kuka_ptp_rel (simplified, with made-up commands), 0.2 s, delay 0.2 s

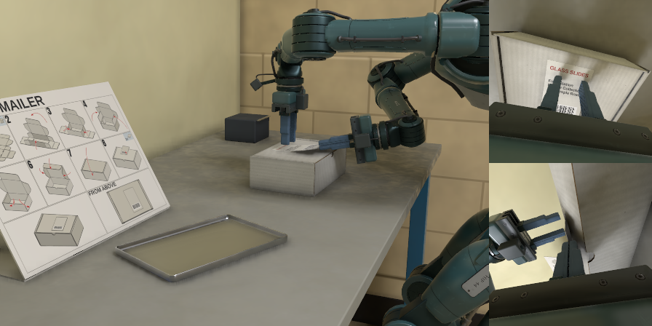R joints 63 15 -119 119 -26 -101 -160, 404 11 97, 96 20 -20, -21 1 -98, 0. L joints 89 11 -100 77 92 -80 64, 497 10 105, 0 0 -100, -4 -100 0, 30. Torso joints 339. Base. Camera -1 1455 416, 38 -89 -24, -92 -39 0

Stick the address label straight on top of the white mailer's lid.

R: PTP_REL {A1 0.00, A2 0.11, A3 -0.06, A4 -0.01, A5 -0.04, A6 0.09, A7 0.08}
R: GRIP(0.0)
L: PTP_REL {A1 -0.08, A2 -0.22, A3 -0.05, A4 -0.21, A5 -0.09, A6 -0.02, A7 -0.41}
